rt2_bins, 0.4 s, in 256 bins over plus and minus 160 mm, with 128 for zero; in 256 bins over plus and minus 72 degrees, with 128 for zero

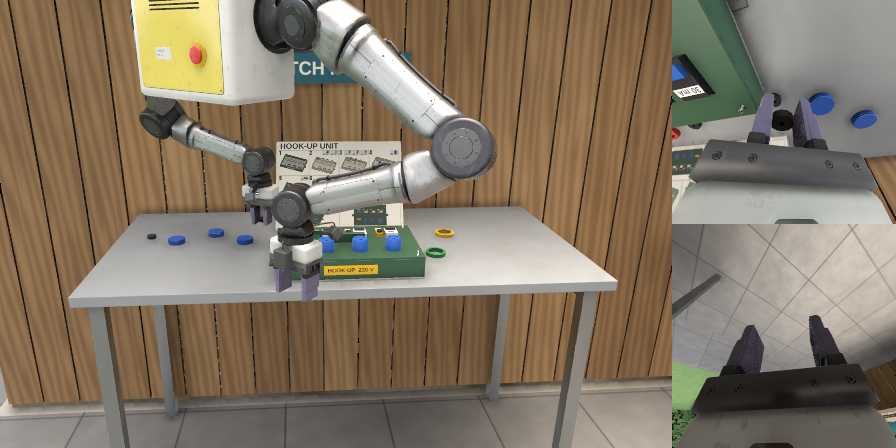R -49 -264 133, -1 0 -100, 1 -100 0, 58. L 280 175 98, 0 0 -100, -33 94 0, 26. Base. Camera -777 -944 614, 74 59 -33, 62 -78 0

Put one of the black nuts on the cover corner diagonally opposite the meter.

0 128 128 128 128 128 128 98 79 56 141 128 128 118 255 128 128 128
